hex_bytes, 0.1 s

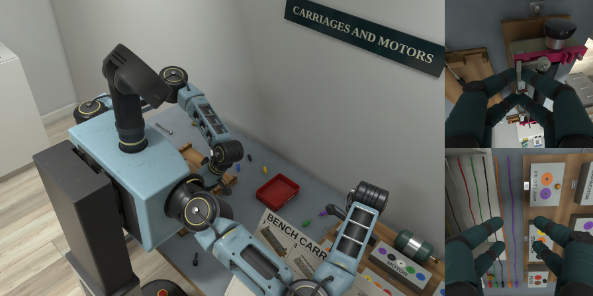R 354 869 568, 0 100 0, 72 0 69, 36, tips 18 -26 131, 19 26 131, -19 26 131, -19 -27 131. L -52 923 839, -40 90 16, -72 -20 -67, 0, tips 18 8 131, 19 -7 132, -19 -6 130, -19 4 130. Base. Camera 1039, 2 66 75, 100 -3 0

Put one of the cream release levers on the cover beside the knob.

800800800800800800AC58008008008008008008008008008008008008057FC80C7EB8077E0FFF7FF7E47E680081A7D980081A7D98007E57D9800800800
